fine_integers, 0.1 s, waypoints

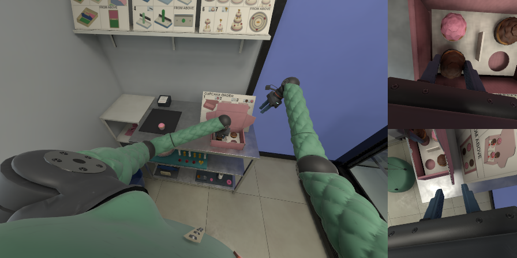R 998 -4 275, -15 40 -91, 94 35 -1, 35. L 806 199 73, 24 9 -97, 19 -98 -4, 45. Base. Head 30 46. Camera 139 43 840, 60 34 -72, 50 -87 0
99759,-369,27491,-15750,-22634,-3431,3546,80610,19924,7327,-30371,-2784,-3894,4496,0,0,0,5189,7979

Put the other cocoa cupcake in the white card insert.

99780,-407,27479,-15827,-22612,-3457,3546,80558,19893,6503,-30361,-2835,-3906,4438,0,17,1,5172,7989
